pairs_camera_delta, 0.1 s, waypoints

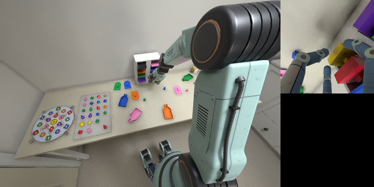R 120 -100 752, -9 30 95, -21 -94 27, 47, tips 0 -5 146, 39 23 147, -39 23 147. Base. Camera 612, 0 -61 -79

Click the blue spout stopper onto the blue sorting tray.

position x=+3 y=+12 z=-9 rotation rx=-0.6 ry=+0.0 rz=+0.0 grip=-1 thumb thumb_x=+0 thumb_y=+0 thumb_z=-1 index index_x=+0 index_y=+0 index_z=+0 middle middle_x=+0 middle_y=+0 middle_z=+0 | base forward=+0 left=-1 turn_left=+0.0
